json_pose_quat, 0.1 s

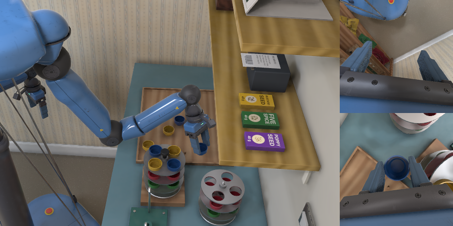R 469 -528 1029, 3 -34 -94, -100 -9 0, 49. L 181 207 906, 1 0 -100, 0 100 0, 94. Base. Camera -373 -1149 2085, 55 52 -65, 71 -70 5
{"right": {"position": [0.469, -0.528, 1.029], "rotation": [0.115, 0.729, -0.663, 0.127], "gripper": 0.049}, "left": {"position": [0.181, 0.207, 0.906], "rotation": [0.004, 0.001, 1.000, -0.001], "gripper": 0.094}, "base": [0.000, 0.000, 0.000]}

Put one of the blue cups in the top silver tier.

{"right": {"position": [0.450, -0.577, 1.038], "rotation": [0.117, 0.728, -0.663, 0.128], "gripper": 0.043}}
